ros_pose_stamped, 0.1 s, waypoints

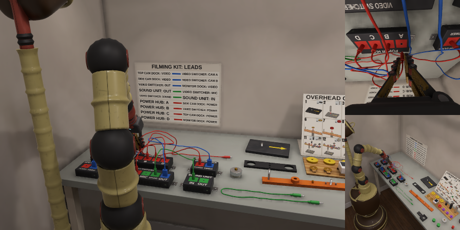R 513 223 911, 50 8 -86, -14 99 1, 10. Base. Camera -564 -446 1489, 86 40 -33, 41 -91 -4
pose: {position: {x: 0.5125, y: 0.2228, z: 0.9112}, orientation: {x: -0.064, y: 0.963, z: 0.022, w: 0.260}}
gripper: {position: 0.0104}
base: {forward: 0.0000, left: 0.0000, turn_left: 0.000}

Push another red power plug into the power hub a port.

pose: {position: {x: 0.4902, y: 0.2194, z: 0.9057}, orientation: {x: -0.060, y: 0.960, z: 0.023, w: 0.271}}
gripper: {position: 0.0011}
base: {forward: 0.0001, left: 0.0006, turn_left: 0.000}
